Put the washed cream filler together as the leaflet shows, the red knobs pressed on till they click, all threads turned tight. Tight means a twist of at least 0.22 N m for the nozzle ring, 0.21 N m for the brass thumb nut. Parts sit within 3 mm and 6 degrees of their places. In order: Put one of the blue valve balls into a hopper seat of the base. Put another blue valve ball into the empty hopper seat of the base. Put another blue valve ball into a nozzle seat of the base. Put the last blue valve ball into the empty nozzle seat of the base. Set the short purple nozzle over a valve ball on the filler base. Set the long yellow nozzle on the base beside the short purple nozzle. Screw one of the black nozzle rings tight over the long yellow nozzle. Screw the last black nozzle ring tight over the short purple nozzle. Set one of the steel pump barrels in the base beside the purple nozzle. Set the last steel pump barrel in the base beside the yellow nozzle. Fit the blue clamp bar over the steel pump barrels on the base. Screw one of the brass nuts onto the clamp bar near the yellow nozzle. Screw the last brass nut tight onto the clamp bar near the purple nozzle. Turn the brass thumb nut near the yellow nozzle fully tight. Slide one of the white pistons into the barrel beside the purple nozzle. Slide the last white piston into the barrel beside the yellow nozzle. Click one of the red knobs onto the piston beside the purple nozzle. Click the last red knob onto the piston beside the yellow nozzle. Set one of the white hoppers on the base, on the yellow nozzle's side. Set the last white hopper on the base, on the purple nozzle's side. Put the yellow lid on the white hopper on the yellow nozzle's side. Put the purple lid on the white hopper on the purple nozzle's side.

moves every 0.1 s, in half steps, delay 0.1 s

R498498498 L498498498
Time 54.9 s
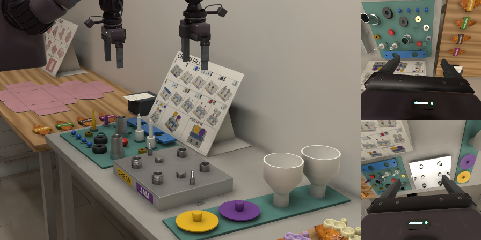C519 R509609684500600500545500410110e470523621 L438628766500600500455500589110e375535795

R498492498 L498492498
R498480498e502484508 L498478498e506482499
R498464498e502466508 L498464498e506464499
R496454499e502458508 L498454498e506456499
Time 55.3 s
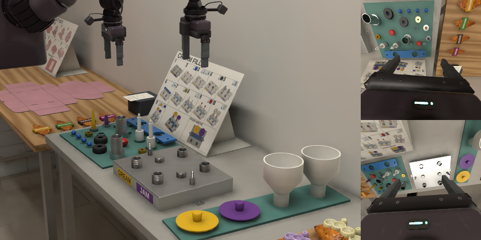C519 R509606684500600500545500411110e470521621 L439624766500600500455500589110e374533795

R495454497e502460508 L497454496e506458499
R497460496e502462508 L498460498e508460498
R500474498e504472507 L498474498e508470498
hold
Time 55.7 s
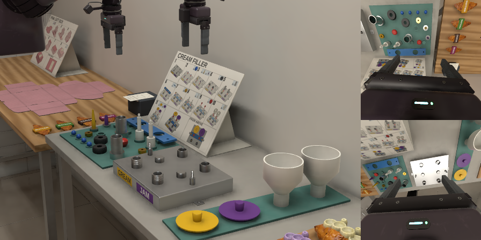C519 R509596684500600500545500411110e469512621 L438615766500600500455500589110e374524795

hold
hold
hold
hold
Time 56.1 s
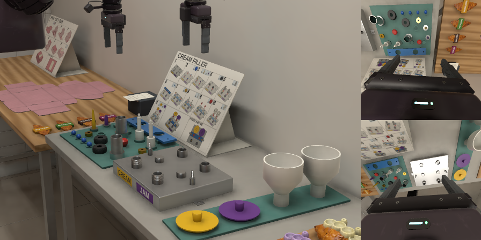C519 R510596684500600500545500411110e470510622 L439615766500600500455500589110e375522795

B500499500
B500493501
B501483502
B501473503
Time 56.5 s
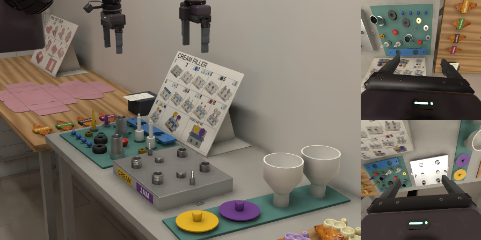C519 R509596683500600500545500411110e470510620 L438615765500600500455500589110e375522794

B501465504
B502458505
B502451505
B502446506
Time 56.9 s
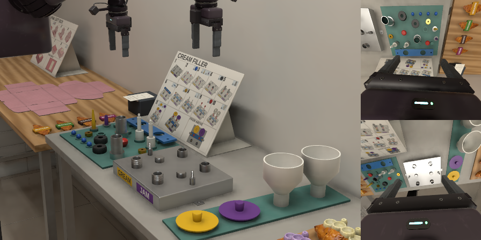C519 R518596669500600500546500411110e478510608 L446615750500600500454500589110e381522781

B502443507
B502441507
B502441507
B503442507
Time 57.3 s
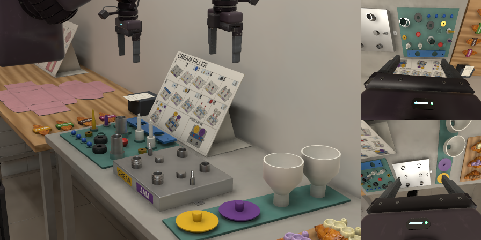C519 R531596650500600500548500412110e492510589 L457615730500600500452500588110e390522760

B502445506
B502450505
B502456505
B502462505
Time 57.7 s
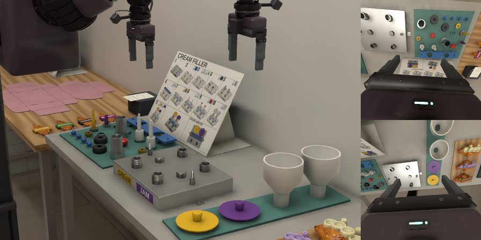C519 R543596632500600500549500413110e505510570 L468615710500600500450500587110e401522739

B501470504
B500480502
L495500503 B500489501
hold
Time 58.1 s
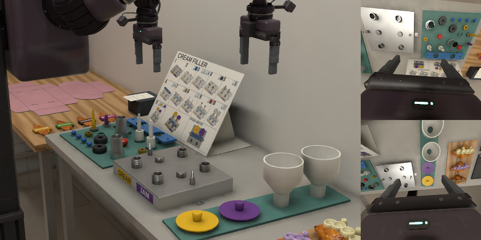C519 R549596623500600500550500414110e513510560 L473615700500600500450500586110e406522727

hold
hold
hold
hold
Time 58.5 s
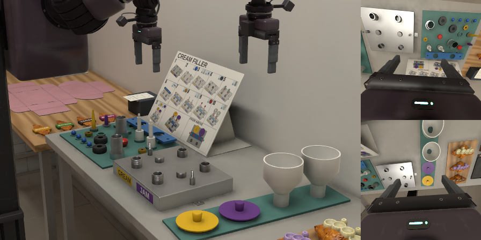C519 R549596624500600500550500414110e513510559 L472615701500600500449500586110e407522726

hold
hold
hold
hold
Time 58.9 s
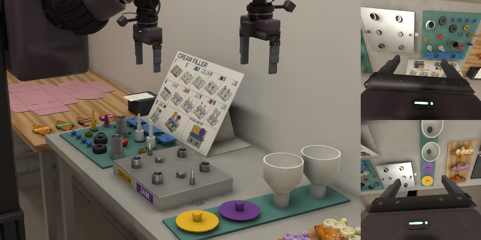C519 R549596623500600500550500414110e513510559 L473615700500600500450500586110e407522726

hold
R498504482 L485510505500502500500
R500512459500500500460 L470520512500506500460
R501520436500500500460 L455534520500512500460
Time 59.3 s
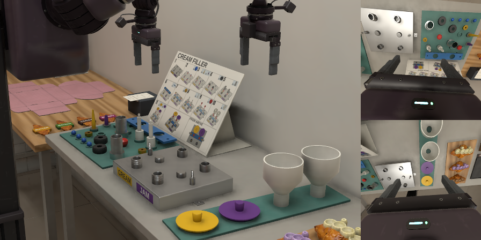C519 R549597621500600500550500414110e514510557 L471617702500600500451500587110e406523727

R503526418500500500460 L440544527500518500460
R503532405 L431552531500526500460
R504536401500498500500e492518430 L426558536500532500460
R504542403500498498460e488520433 L424560538500538500460e430548508
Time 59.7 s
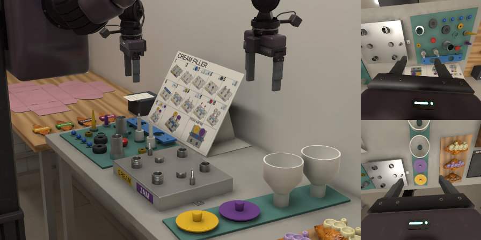C519 R550604603500600500551500414087e513514543 L458627708500600500466500594067e395529730

R504546409500500498460 L424560538500540500500e424558506
R503554426500500500462e496544452 L422560539502542500500e423556496
R503556444e501550465 L424562538502544500500e424550489
R501548467e505540485 L426562538500542500500e434542485
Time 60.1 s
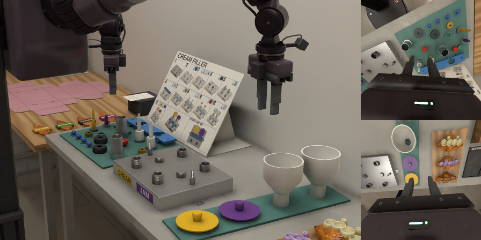C519 R551615584500600500551500414030e511521528 L441641717500600500497500600034e377541731

R501532487e507528496 L426562538500538500500e441528482
R497518496 L430568537500534500500
L432570535502532500500
L437574532502526500500
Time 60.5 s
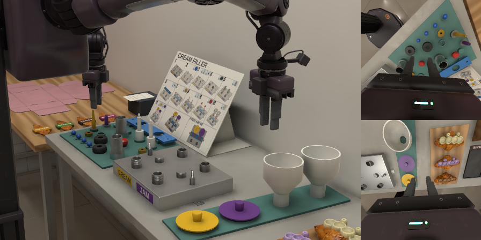C519 R552622582500600500551500414028e511528524 L425656726500600499524501597034e363548727

R498498498 L443576528500520500500
L457570521500512498500
L472562512502506498500
L485548505e522514506
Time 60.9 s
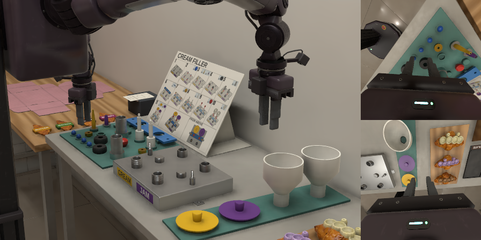C519 R552621582500600500551500414028e511527524 L414673732500600500537500593034e361550726

L494532501500502500500e520516506
L497514496
hold
hold
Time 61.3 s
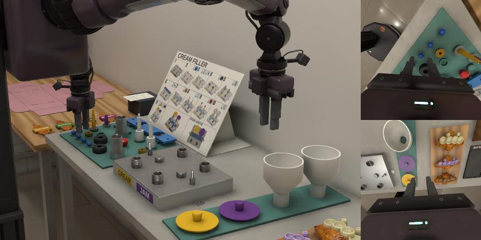C519 R552622582500600500551500414028e511528524 L413679732500600500538500592034e364552727

hold
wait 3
R497498496
hold
hold
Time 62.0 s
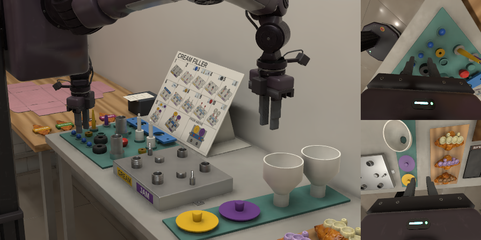C519 R552621582500600500551500414028e511528524 L413679732500600500538500593034e364552727

hold
L500512498
L500526498
L500532498
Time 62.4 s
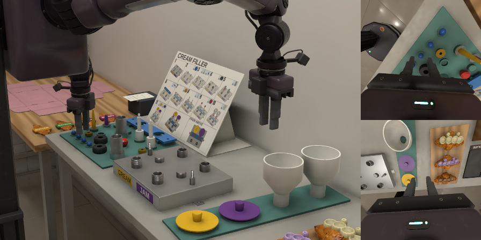C519 R552621582500600500551500414028e511528524 L413681732500600500538500593034e365553727

L502532498
L500528498
L498522498
hold
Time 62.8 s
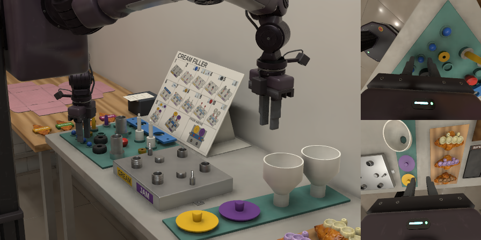C519 R552621582500600500551500414028e511528524 L414687732500600500538500592034e370556729

hold
L500498498500500500480
hold
hold
hold
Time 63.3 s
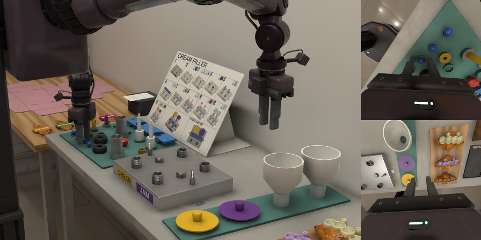C519 R552621582500600500551500414028e511528524 L413689732500600500538500592034e371557729

hold
hold
L498496498
L498482498
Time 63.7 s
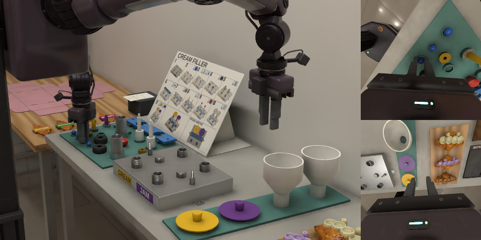C519 R552621582500600500551500414028e511528524 L413689732500600500538500592017e371557729

L502464498
L509442492
L519428482
L540430465
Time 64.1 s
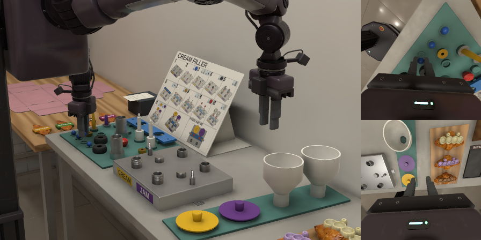C519 R552621582500600500551500414028e511528524 L414681731500600500538500592017e366553728

L558440453
L570454444
L575470439
L579480437
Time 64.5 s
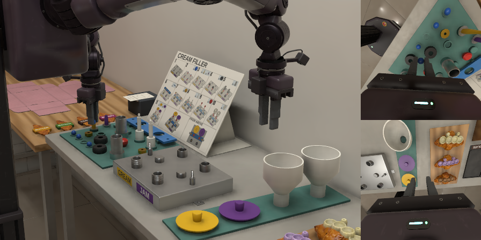C519 R552621582500600500551500414028e511527524 L426668722500600500538500593017e368552728

L578486435
L578488433
L576490435
L579490437
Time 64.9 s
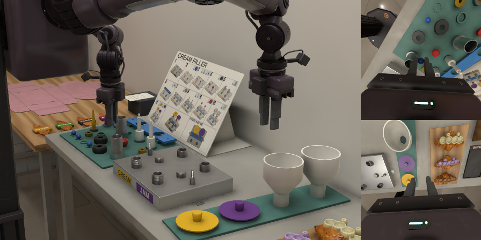C519 R552621582500600500551500414028e511528524 L444665708500600500538500592017e385556731

L579490437e604512489
L577492437e601508483
L579490437
L578490435
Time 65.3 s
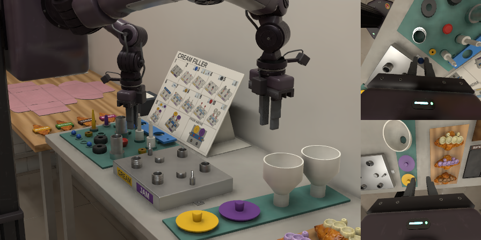C519 R552621581500600500551500414028e511527524 L462663694500600500538500593017e407559729

L577490437
L577490437
L577490437e589506447
L577490437e582500444
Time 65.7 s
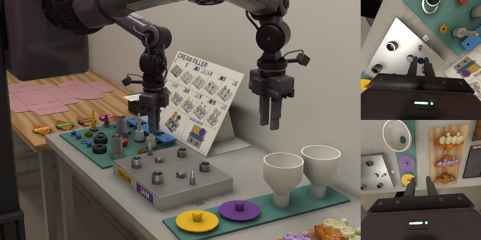C519 R552621581500600500551500414028e511527524 L480661679500600500538500593017e427562721

L577490439
L577496439
L575502437
L573512438
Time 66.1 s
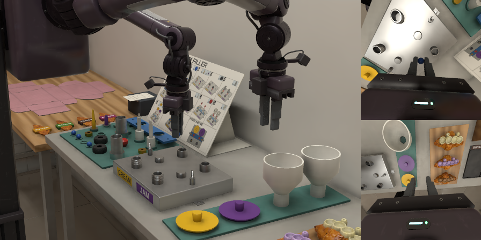C519 R552621581500600500551500414028e511527524 L498659665499600500538500593017e444563707

L570522443
L554536456
L535544470
L518540488
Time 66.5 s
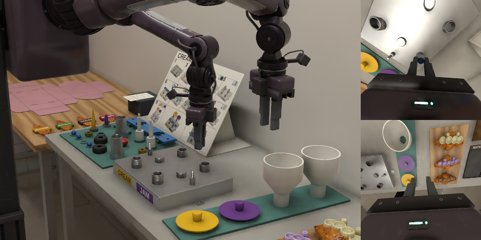C519 R552622581500600500551500414028e511527524 L514665652499600500538501592017e456567688

L504530499
L496514501
L496502501
hold
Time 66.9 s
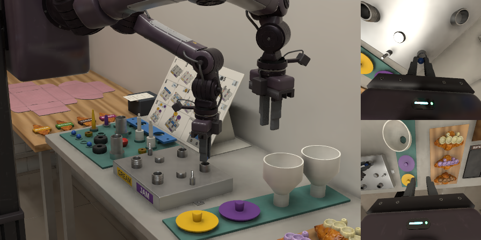C519 R552621581500600500551500414028e511527524 L517672650500600500538500592017e457571682

hold
hold
hold
L494498501
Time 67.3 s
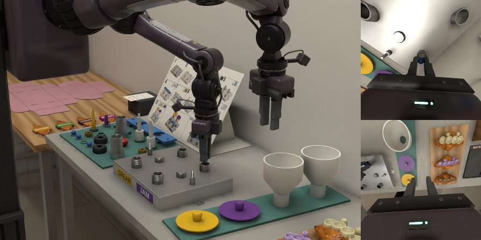C519 R552621581500600500551500414028e511527524 L517672650500600500538500592017e457571682

L493498504
hold
hold
hold
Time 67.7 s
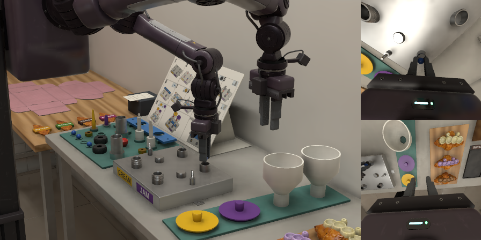C519 R552621581500600500551500414028e511527524 L516672651500600500538500593017e457571682

L496506501
L496512503
L496514503
L496512501
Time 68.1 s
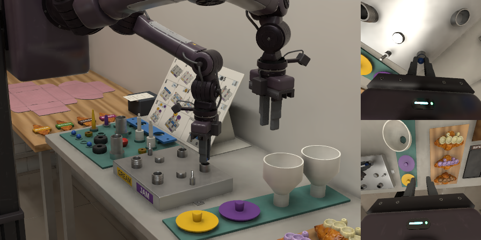C519 R552621581500600500551500414028e511527524 L516673651500600500538500592017e457571682

hold
L496500501
hold
hold
L496498501500500500511
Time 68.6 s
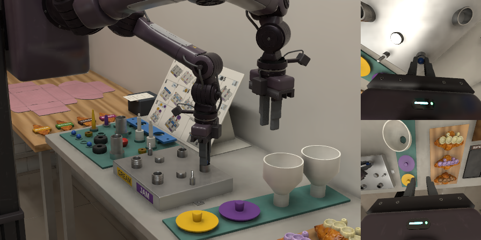C519 R552621581500600500551500414028e511527524 L517675651500600500538500592017e457572681

hold
hold
hold
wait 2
L496496501
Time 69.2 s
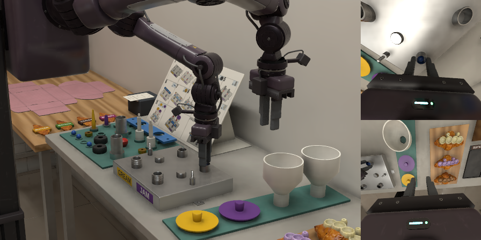C519 R552621581500600500551500414028e511527524 L517675651500600500538500592028e457572680

L493482504
L486466509500498500506e499480523
L465460526500494500500e486476552
L443464540500490500500e469480576
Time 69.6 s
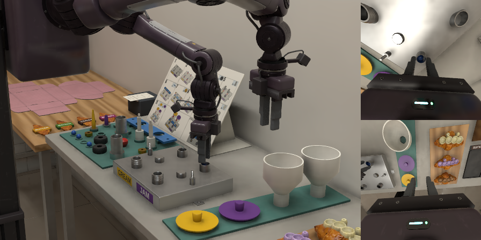C519 R552622581500600500551500414028e511527524 L516672652500600500538500593028e456570684

L425476552500486500500
L417488560500482500500
L413498563500478500500
L413500561500474500500
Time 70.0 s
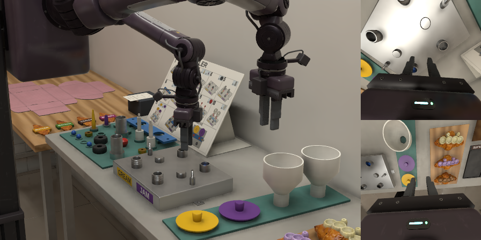C519 R552621581500600500551500414028e511527524 L501666663500600500527500596034e446567703

L414500559500472500500e429496562
L415500561500470500500e426492556
L413500561500468500500
L413500561500466500500
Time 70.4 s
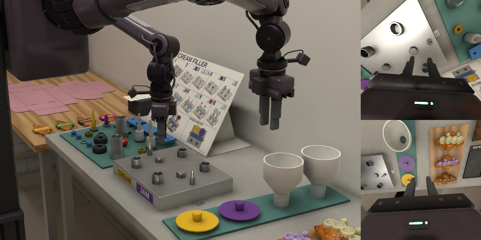C519 R552621581500600500551500414028e511527524 L482666676500600500506500600034e429567718

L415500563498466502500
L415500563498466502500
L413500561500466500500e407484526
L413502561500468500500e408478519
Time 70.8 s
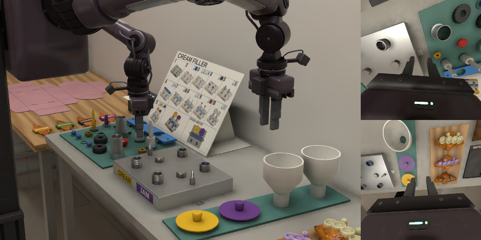C519 R552621581500600500551500414028e511528524 L463666690500600500480500598034e407565727

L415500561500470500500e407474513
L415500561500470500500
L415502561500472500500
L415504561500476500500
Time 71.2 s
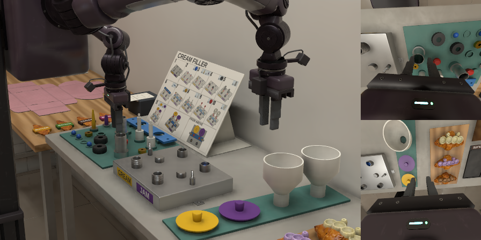C519 R552621581500600500551500414028e511527524 L444667704500600500456500590034e385560731

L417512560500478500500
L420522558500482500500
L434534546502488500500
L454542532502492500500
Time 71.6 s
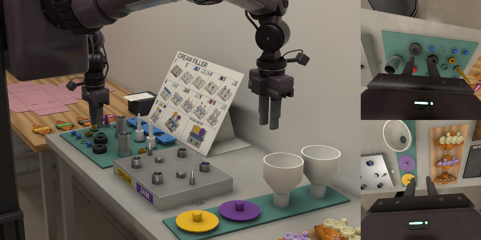C519 R552621582500600500551500414028e511527524 L426670718500600500442500581034e367555728

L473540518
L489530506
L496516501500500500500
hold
